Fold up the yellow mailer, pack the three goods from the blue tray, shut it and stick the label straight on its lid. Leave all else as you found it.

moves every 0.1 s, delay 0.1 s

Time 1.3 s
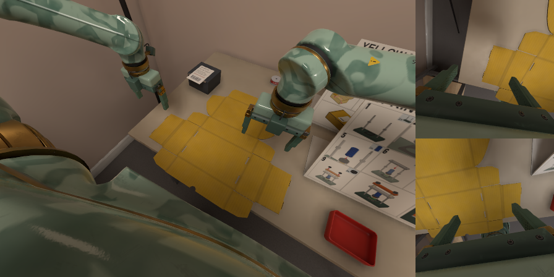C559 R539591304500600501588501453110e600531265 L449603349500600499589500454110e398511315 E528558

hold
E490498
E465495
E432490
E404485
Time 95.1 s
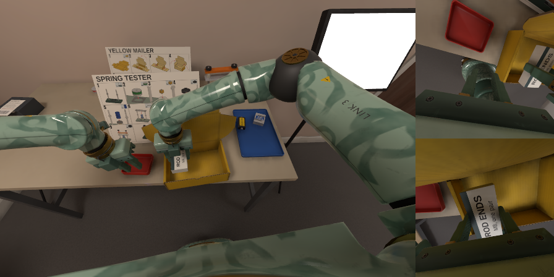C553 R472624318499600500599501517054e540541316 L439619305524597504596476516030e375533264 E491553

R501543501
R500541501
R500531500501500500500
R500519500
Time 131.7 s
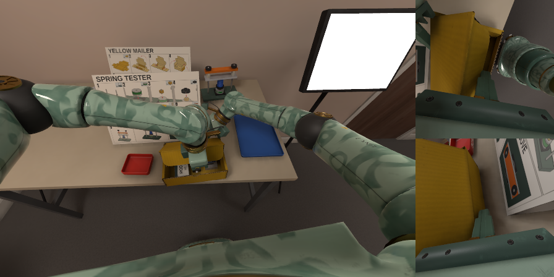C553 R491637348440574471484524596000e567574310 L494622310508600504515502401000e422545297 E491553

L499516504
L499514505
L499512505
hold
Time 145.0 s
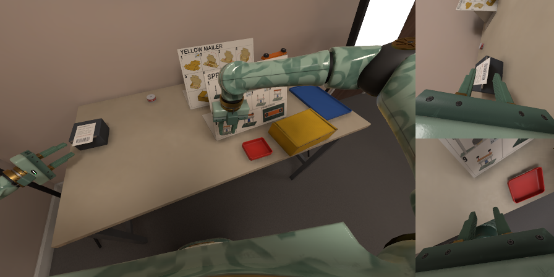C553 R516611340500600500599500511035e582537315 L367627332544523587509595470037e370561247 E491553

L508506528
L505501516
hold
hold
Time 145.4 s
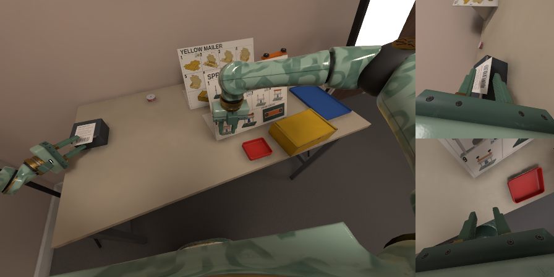C553 R516611340500600500599500511035e582537315 L369629341544523587509595470037e373564253 E491553

hold
hold
L500499500500500500463
hold
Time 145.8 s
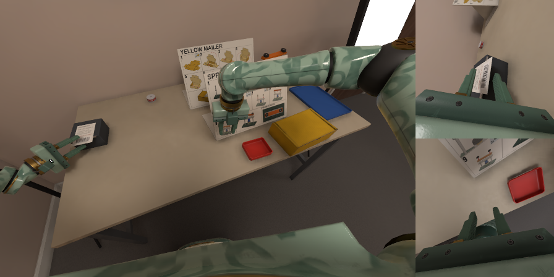C553 R516611340500600500599500511035e582537315 L369629342544523587509595470025e373564253 E491553

hold
hold
hold
hold
L499494504
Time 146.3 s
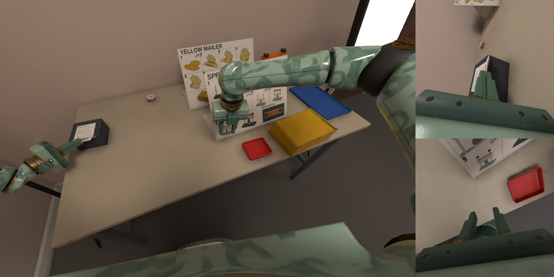C553 R516611340500600500599500511035e582537315 L368629342544522587509595471000e373564253 E491553

L497486510
L496476515499500500500
L496471515497500500500
L496467515496500499500
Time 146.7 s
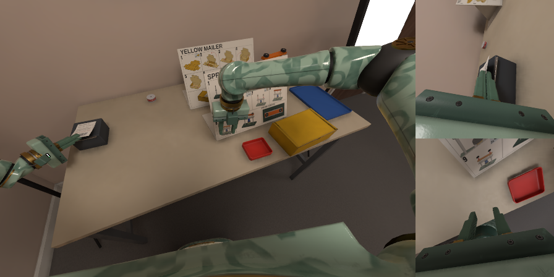C553 R516611340500600500599500511035e582537315 L368623345544523587509595470000e373561254 E491553

L500467513497500499500
L518474506
L539482496500502500500
L555491487502503500500
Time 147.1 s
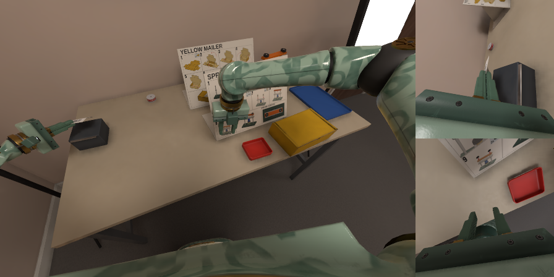C553 R516611340500600500599500511035e582537315 L372610351544526586510594466000e368548250 E491553

L562498482503503500500
L565501480504503501500
L565501480504504501500
L565501480504504500500
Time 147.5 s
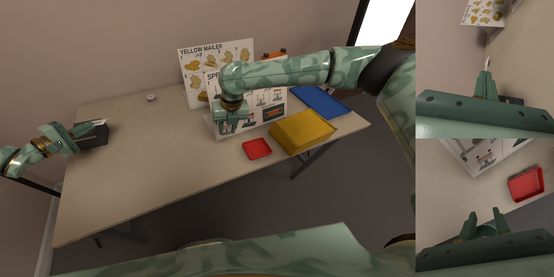C553 R516611340500600500599500511035e582537315 L395608344547523585508595469000e366548243 E491553

L564502481504503500500
L564502481504503501500e503514503
L564502480504503501500e505514509
L564501481504503501500e508516515
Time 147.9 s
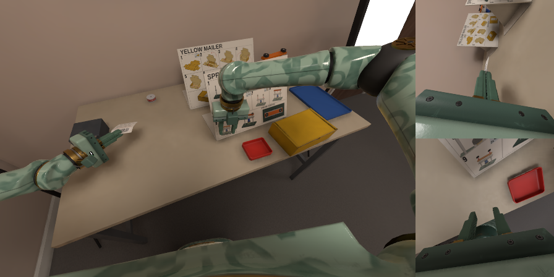C553 R516611340500600500599500511035e582537315 L424609336551519584506596474000e366553241 E491553

L564501481504503501500e511518520
L564502481504503501500e515520525
L564502481503503501500e519523527
L564502480503503501500e524526528
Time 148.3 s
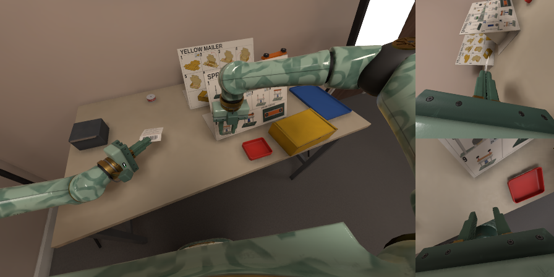C553 R516611340500600500599500511035e582537315 L452610328554515583504598480000e371561250 E491553

L565502480504503501500e530529530
L564501480504503501500e535531528
L560501482503503500500e536530524
L536500489502502500500
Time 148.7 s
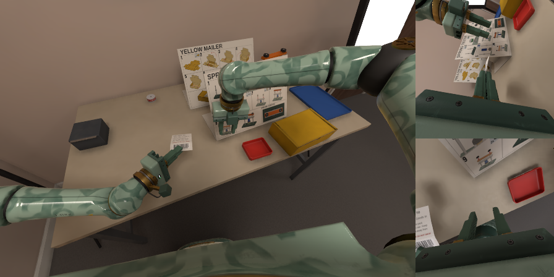C553 R516611340500600500599500511035e582537315 L484610318558511581502599485000e388577265 E491553

L511500496
hold
hold
hold
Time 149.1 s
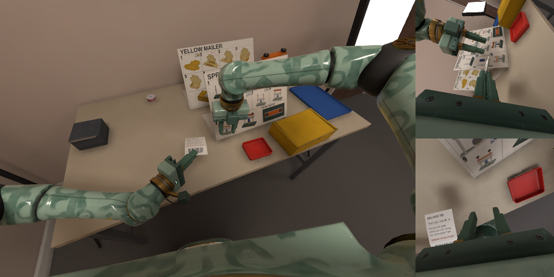C553 R516611340500600500599500511035e582537315 L490611317559510580502599486000e390579266 E491553

B500498501
B500493502
B500488503
B500484505
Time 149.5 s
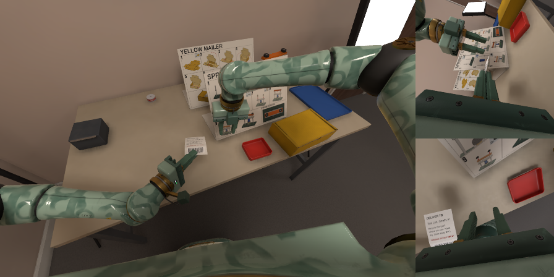C553 R517611340500600500599500511035e583537315 L490611317559510580502599486000e391579266 E491553

B499479506
L500499499 B499474507
B500470509
B500466510
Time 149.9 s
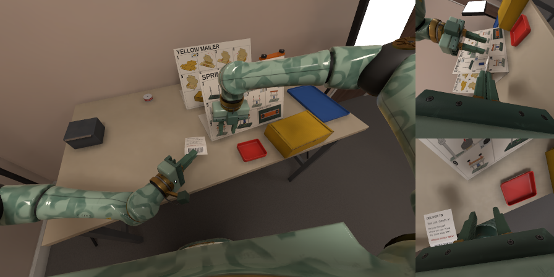C553 R516611340500600500599500511035e584537316 L490610317559510580502599486000e392579266 E491553

B499462511
B499458512
B500454513
B500451514
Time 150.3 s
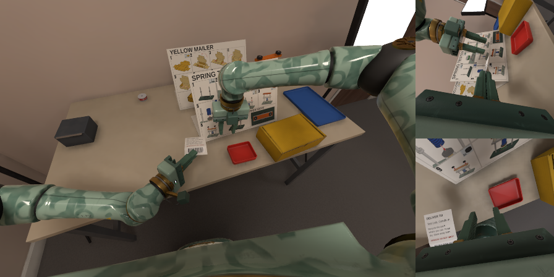C553 R516611340500600500599500511035e582537315 L490610317559510580502599486000e390579266 E491553

B500448515
B499446516
B499444516
B500442516
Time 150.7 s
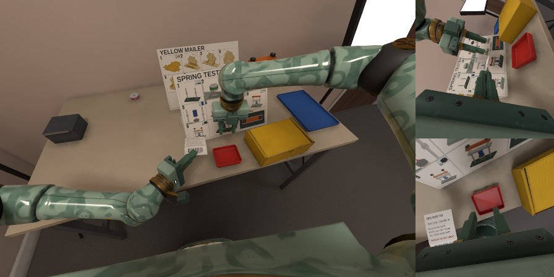C553 R516611340500600500599500511035e584537316 L489610317559510580502599486000e393579266 E491553

B500440517
B500440517
B500438518
B499439518
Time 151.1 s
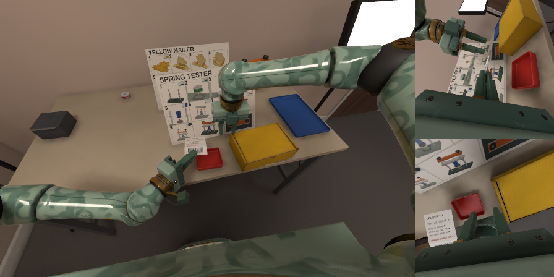C553 R516611340500600500599500511035e582537315 L490610317559510580502599486000e390579266 E491553

B499438518
B500440517
B500439517
B500441517
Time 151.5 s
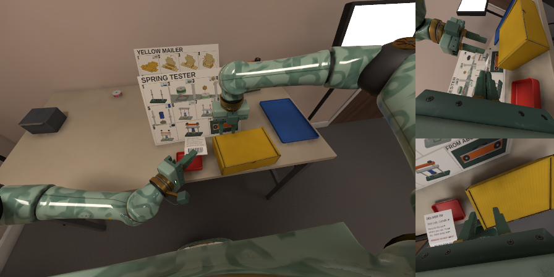C553 R516611340500600500599500511035e582537315 L490610317559510580502599486000e390579266 E491553

B500444516
B499446516
B499448515
B500451514
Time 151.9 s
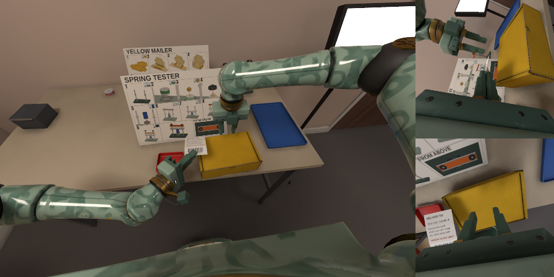C553 R516611340500600500599500511035e584537316 L490610317559510580502599486000e392579266 E491553

B500454513
B499457512
B499461512
B500466510
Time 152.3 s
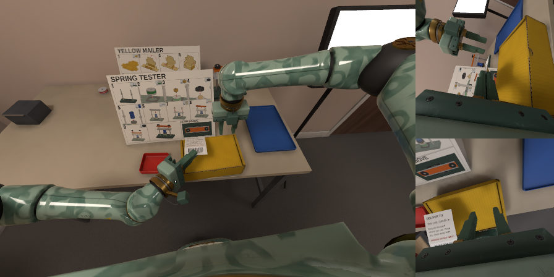C553 R516611340500600500599500511035e583537315 L489610316559510580501599486000e391579266 E491553

B500469509
B500473508
B499478506
B499483505
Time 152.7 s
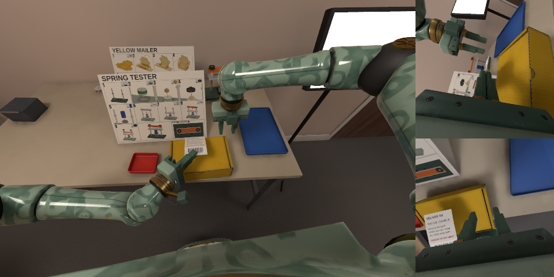C553 R516611340500600500599500511035e582537315 L489610316559510580501599486000e390579266 E491553

B500488503
L499500500 B500493502
hold
hold
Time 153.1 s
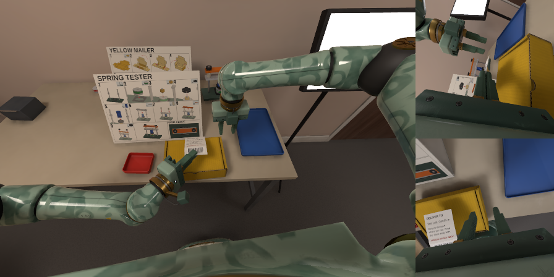C553 R516611340500600500599500511035e582537315 L489611317559510580501599486000e390579266 E491553

L499501500
L499509504497500500500
L498516508494501499500
L498514506494501499500
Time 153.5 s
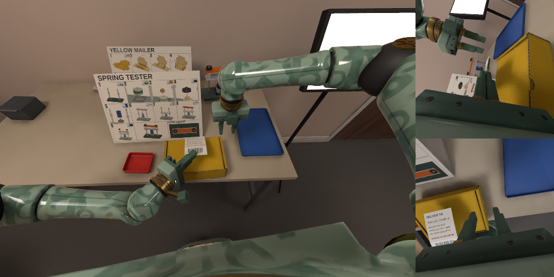C553 R516611340500600500599500511035e582537315 L489613318559513580502599483000e390579266 E491553

R496501499 L499511501493500500500
R474508498 L500512498490500499500
R451516498 L500516497488500499500
R439519497 L499518497490500499500e502499503
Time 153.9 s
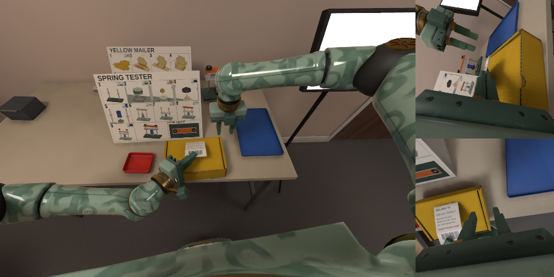C553 R509613339500600500599500511035e571540317 L489619319560522577503595470000e390579267 E491553

R441520497 L500517496494500499500
R458524497 L501514496
R477528498 L501512497
R490526499 L500507498
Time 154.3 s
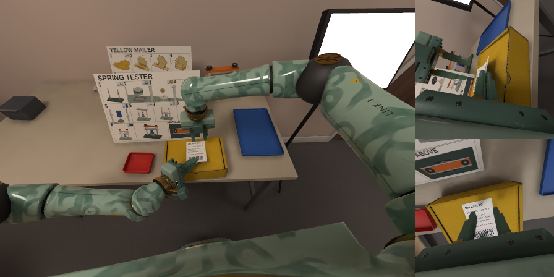C553 R489622338501600499599500511035e555545318 L489626317560527575505593463000e392580266 E491553

R497519500 L500502499
R500510500
hold
hold
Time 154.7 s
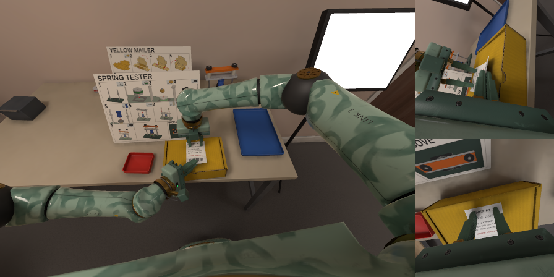C553 R486629338500600500599500511034e551551317 L489628317560527575505593463000e391581266 E491553

L500499499499500501512
R500505500 L500497500
hold
L499500497
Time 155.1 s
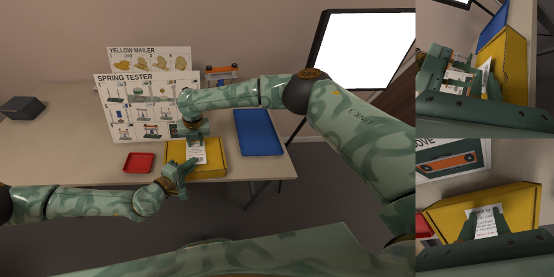C553 R486629338499600500599501511034e551551317 L489627318560528575504593463012e391581267 E491553

L494498489
L486496481
L475488482e476486483
R500503499 L465480486e468475479
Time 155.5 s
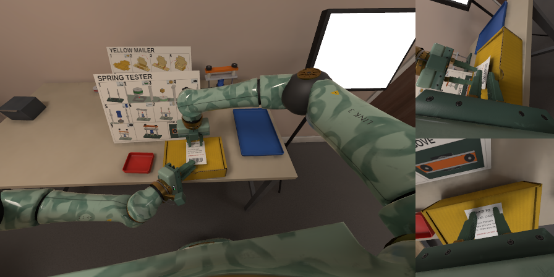C553 R486629338499600500599501511034e551551317 L486626313560528575504593462012e388580263 E491553

R501497498 L456472490e463466471
R501491495 L449467493501500499518e460458461
R501490486 L446464493
R502497480 L451467493
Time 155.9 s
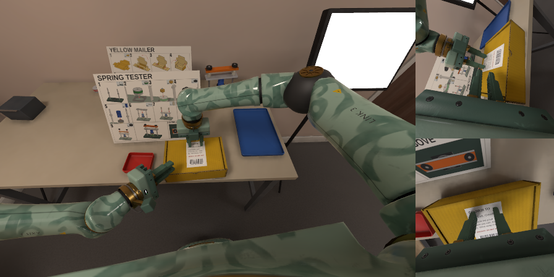C553 R486627336500600500599500511035e553549317 L465613307560528575504593463030e369561244 E491553

R502507486 L470479496
R501513495 L490492500
R501511500
R501503500 L500500501500500500500
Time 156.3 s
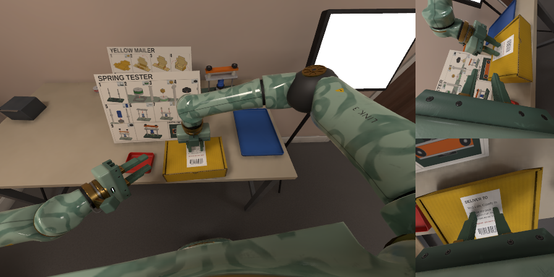C553 R487630332500600500599500511034e553550317 L454606306560527575504593463030e365555236 E491553

R501497498
R501490494
R502490486
R503496479
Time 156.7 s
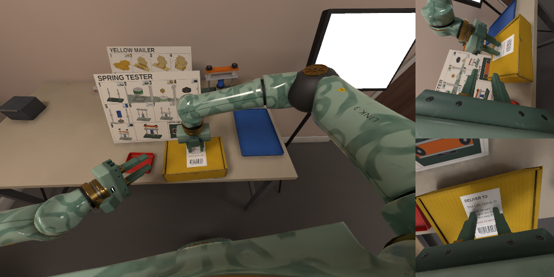C553 R487627330500600500599500511035e555548317 L454606306560527575504593463030e365555235 E491553

R502507484
R500514495
R500511499
R501503499
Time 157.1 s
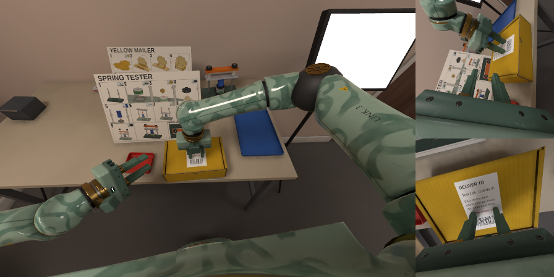C553 R487630325500600500599500511034e555549317 L454606306560527575504593463030e365555235 E491553

R501496498
R501489494
R502489485
R502497479
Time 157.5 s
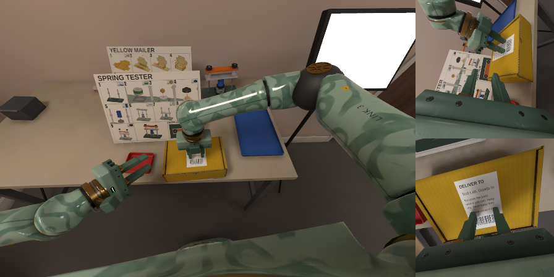C553 R488628324500600500599500511035e556548317 L454606306560527575504593463030e365555235 E491553

R502508485
R501515494
R500511499
hold
